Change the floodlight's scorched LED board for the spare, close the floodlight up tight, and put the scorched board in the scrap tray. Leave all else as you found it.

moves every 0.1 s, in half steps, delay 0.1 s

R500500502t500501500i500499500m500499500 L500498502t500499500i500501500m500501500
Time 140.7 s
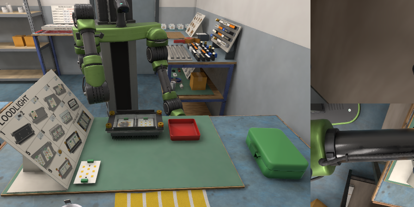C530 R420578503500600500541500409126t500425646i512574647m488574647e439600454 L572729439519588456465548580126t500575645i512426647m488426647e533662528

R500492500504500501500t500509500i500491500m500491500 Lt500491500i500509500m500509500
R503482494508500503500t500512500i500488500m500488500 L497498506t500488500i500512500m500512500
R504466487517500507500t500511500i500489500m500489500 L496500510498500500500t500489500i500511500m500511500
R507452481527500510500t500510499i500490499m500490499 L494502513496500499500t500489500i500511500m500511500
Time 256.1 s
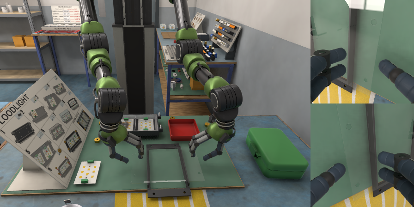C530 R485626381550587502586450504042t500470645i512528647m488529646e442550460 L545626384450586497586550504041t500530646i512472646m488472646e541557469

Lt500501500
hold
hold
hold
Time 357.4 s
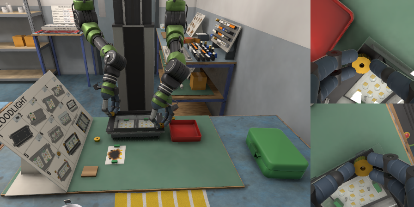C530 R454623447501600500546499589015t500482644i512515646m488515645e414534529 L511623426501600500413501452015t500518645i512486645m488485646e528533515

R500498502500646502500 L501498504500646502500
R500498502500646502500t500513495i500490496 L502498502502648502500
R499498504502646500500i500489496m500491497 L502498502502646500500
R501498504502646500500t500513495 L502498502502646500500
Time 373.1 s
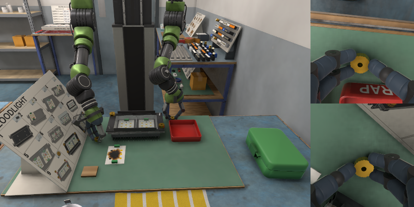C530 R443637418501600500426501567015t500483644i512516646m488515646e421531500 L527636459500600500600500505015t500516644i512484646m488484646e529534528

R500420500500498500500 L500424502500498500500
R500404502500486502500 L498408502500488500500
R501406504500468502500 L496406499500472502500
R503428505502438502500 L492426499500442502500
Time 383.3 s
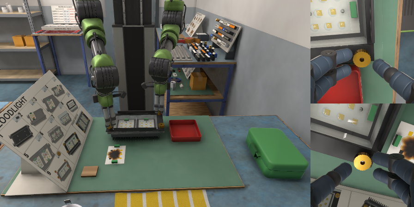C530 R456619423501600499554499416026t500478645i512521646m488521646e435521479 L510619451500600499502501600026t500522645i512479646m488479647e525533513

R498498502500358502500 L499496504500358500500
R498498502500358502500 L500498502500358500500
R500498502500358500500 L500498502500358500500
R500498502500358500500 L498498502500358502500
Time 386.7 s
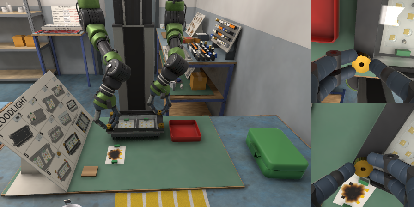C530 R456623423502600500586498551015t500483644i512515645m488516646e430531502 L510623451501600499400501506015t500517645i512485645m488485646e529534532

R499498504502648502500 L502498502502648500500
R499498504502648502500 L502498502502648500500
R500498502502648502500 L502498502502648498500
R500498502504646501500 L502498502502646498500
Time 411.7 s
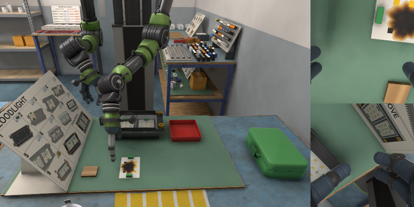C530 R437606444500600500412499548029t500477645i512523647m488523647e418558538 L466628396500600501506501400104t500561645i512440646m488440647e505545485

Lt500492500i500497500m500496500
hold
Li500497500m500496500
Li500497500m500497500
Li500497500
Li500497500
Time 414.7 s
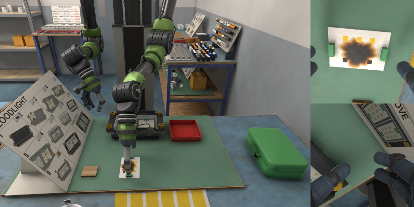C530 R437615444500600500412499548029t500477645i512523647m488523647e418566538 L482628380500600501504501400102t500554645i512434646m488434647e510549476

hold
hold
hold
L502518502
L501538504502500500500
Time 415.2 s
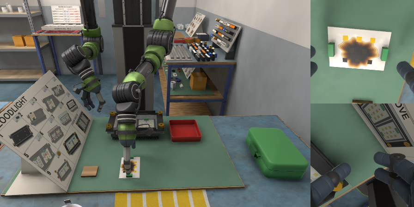C530 R437615444500600500412499548029t500477645i512523647m488523647e418566538 L482628380500600501504501400102t500554645i512434646m488434647e509549476

L501550504
L502544502
L500528502
hold
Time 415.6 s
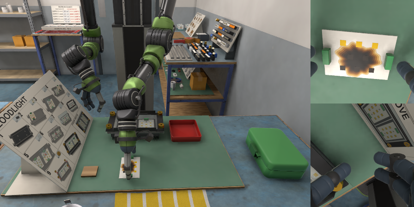C530 R437615444500600500412499548029t500477645i512523647m488523647e418566538 L482636380500600502504502400102t500554645i512434646m488434647e508546472

hold
hold
Lt500492500i500505500m500504500
hold
L502498502i500505500m500504500
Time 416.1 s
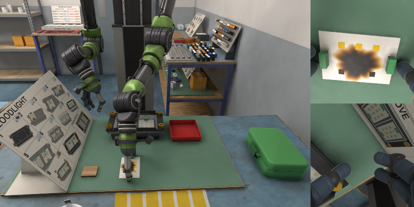C530 R437615444500600500412499548029t500477645i512523647m488523647e418566538 L482637380500600502504502400100t500552645i512435646m488435647e508546471

Lt500495501i500506500m500504500
Lt500493501i500508501m500505500
Lt500490501i500510501m500506500
Lt500488501i500512502m500507501
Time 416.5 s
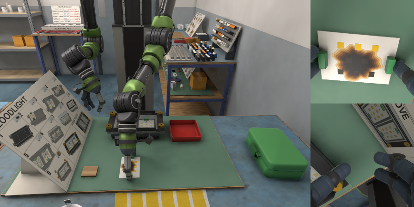C530 R437615444500600500412499548029t500477645i512523647m488523647e418566538 L482637380500600502504502400092t500548646i512439646m488438646e508546471

Lt500486500m500509501
Lt500485499m500512502
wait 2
L502490502
L503476505500498500500
L511454510500496500500
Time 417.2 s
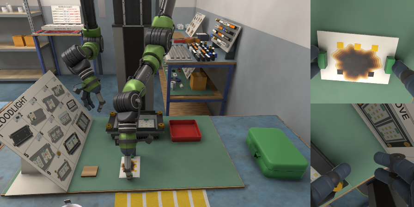C530 R437615444500600500412499548029t500477645i512523647m488523647e418566538 L482637380500600502504502400091t500547646i512439646m488439646e508546471

L521434520502492500500
L539418535504486501500
L555412550504480501500
L570424564506474501500
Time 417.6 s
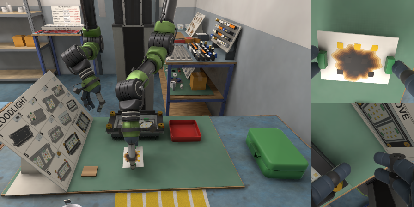C530 R437615444500600500412500548029t500477645i512523647m488523647e418566538 L486625384500600503510503401091t500546646i512438646m488439646e511552479

L583444575508468501500
L592468582510466502500
L595484585510464502500
L597494585510464502500
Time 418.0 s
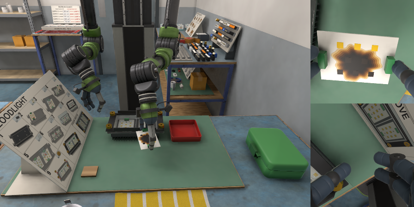C530 R437615444500600500412500548029t500477645i512523647m488523647e418566538 L500616397498600506528507404091t500546646i512438646m488439646e518560492

L597498587508462501500
L597500587508462503500
L597502587508462503500
L595506585510464504500
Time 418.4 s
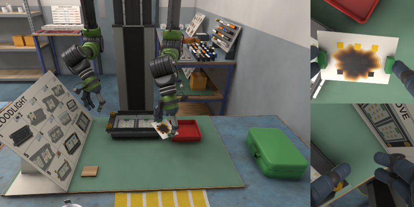C530 R437615444500600500412500548029t500477645i512523647m488523647e418566538 L517616412494599510549512414091t500546646i512438646m488439646e525565505

L593512584510466504500
L585524577508468503500
L574534567506472503500
L556534552504478503500
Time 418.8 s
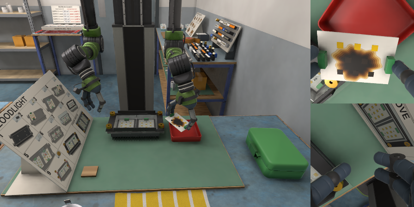C530 R437615444500600500412499548029t500477645i512523647m488523647e418566538 L533619426488599513565517426091t500546646i512438646m488439646e528567517

L540528537504486501500
L521516522502492500500
hold
hold
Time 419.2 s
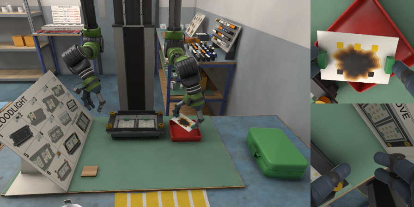C530 R437615444500600500412499548029t500477645i512523647m488523647e418567538 L540623432486598513571519433091t500546646i512438646m488439646e529568523

hold
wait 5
L494514499500500498500
L490530496501500496500
L493538495
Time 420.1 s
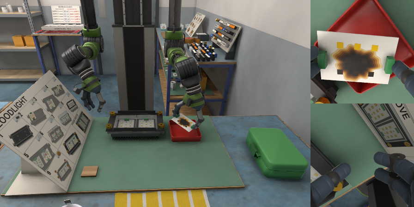C530 R437615444500600500412499548029t500477645i512523647m488523647e418566538 L540624432486598513571519433091t500546646i512438646m488439646e529568523

L501534494498500498500
L505528495495500495500
L504524499491500492500
L500522502488500488500
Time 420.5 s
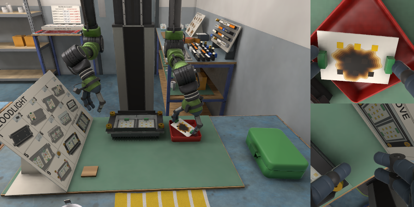C530 R437615444500600500412499548029t500477645i512523647m488523647e418567538 L539630431489598513572517433091t500546646i512438646m488439646e529567522

L497522504486500486500
L497520506486498486500
L495520505486500486500
hold
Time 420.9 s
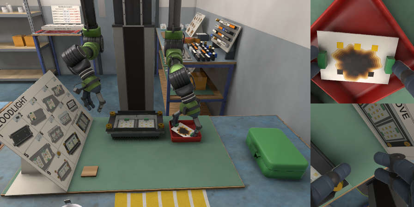C530 R437615444500600500412499548029t500477645i512523647m488523647e418566538 L539635431496600506573507432091t500546646i512438646m488439646e529568525

L497506504495500495500
hold
hold
hold
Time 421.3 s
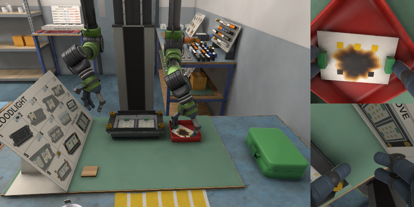C530 R437615444500600500412499548029t500477645i512523647m488523647e418567538 L539636431501600502573501432091t500546646i512438646m488439646e528568528

Lt500508500i500498500m500498500
Lt500512500i500496500m500496500
Lt500514499
Lt500509499i500498500m500498500
Lt500500499
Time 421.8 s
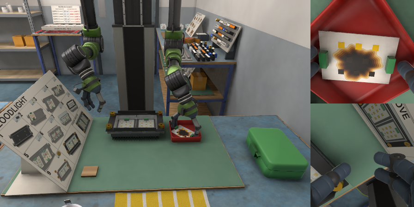C530 R437615444500600500412499548029t500477645i512523647m488523647e418567538 L539636431501600501573501432104t500557646i512435646m488436646e528568528

Lt500496500i500501500m500501500
hold
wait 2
L500484500
L500468500
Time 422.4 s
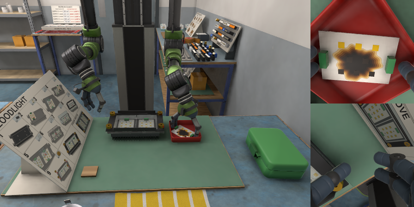C530 R437615444500600500412499548029t500477645i512523647m488523647e418567538 L539636431501600502573501432103t500556645i512436646m488436646e528568528

L500458502
L500456502
L500456502
L500460500
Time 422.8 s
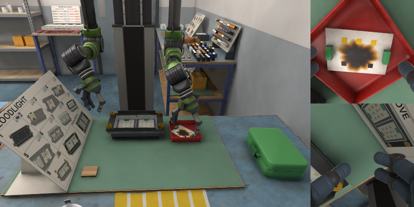C530 R437615444500600500412499548029t500477645i512523647m488523647e418567538 L539629431501600501573500432103t500556645i512436646m488436646e529568528

L500474502
L500486502
hold
hold
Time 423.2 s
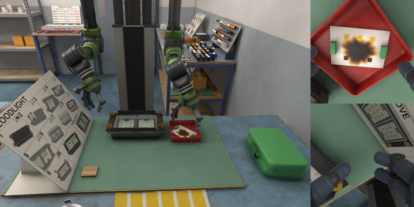C530 R437615444500600500412499548029t500477645i512523647m488523647e418567538 L539625431501600502573501432103t500556645i512436646m488436646e529568529

hold
Rt500495500i500504500m500504500 L488484514t500508500i500501500m500501500
Rt500487500i500512500m500513500 L475466530t500513500i500496500m500496500
Rt500479500i500520500m500521500 L457446550t500512500
Rt500475500i500525500m500526500 L447434560498500502500
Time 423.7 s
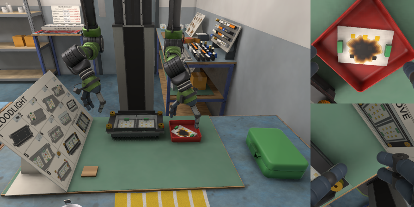C530 R437615444500600500412499548043t500469645i512529647m488530647e418567538 L536622434501600501573500432114t500565646i512434646m488434646e529568530

Rt500473500i500528500m500527500 L445430562
Rt500474500i500527500m500527500 L450436557
Ri500519499 L460448546
Rm500510499 L470462534
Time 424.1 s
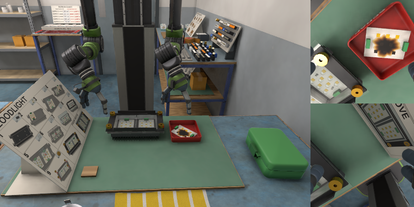C530 R437615444500600500412499548108t500437646i512562648m488562648e418567538 L527610444500600500573500432120t500569645i512432646m488432646e531567539

L483478519
Rt500499500
hold
L500498502
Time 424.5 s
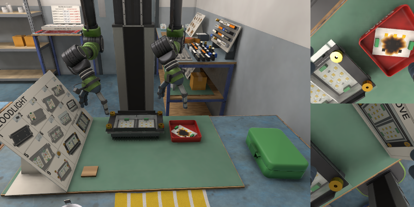C530 R437615444500600500412499548119t500431646i512568647m488568647e418567538 L524606447500600500573500432120t500569645i512432646m488432646e532567541

hold
hold
hold
hold
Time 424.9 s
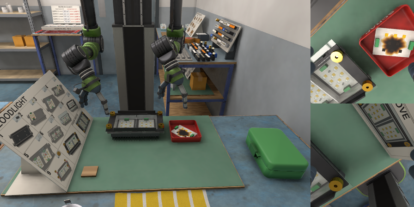C530 R437615444500600500412499548120t500431646i512568647m488568647e418567538 L524606447500600501573500432120t500569645i512432646m488432646e532567541

hold
hold
hold
hold
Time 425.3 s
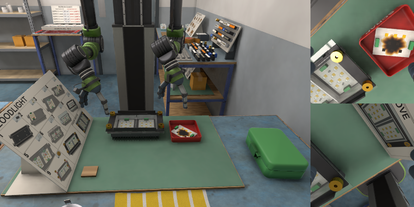C530 R437615444500600500412499548120t500431646i512568647m488568647e418567538 L524606447500600501573500432120t500569645i512432646m488432646e532567541

done
